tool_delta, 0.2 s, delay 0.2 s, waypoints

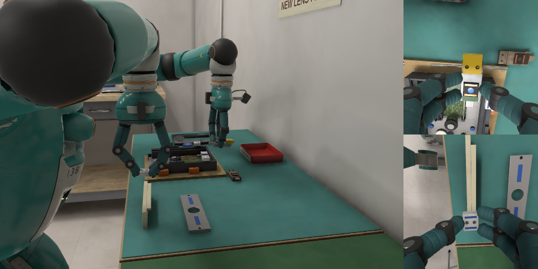R -109 216 571, 0 100 -1, 98 0 18, 14, tips 0 -16 146, 12 16 146, -12 15 146. L 47 241 850, -4 100 -1, 20 0 -98, 19, tips 0 19 145, 12 -17 146, -12 -18 146. Base. Camera 324, 0 26 97, 100 0 0

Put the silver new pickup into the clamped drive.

R499500500499500500486t500506498i500495499m500495498 L492496500501499482486t500489497i500511496m500510497 B499499500
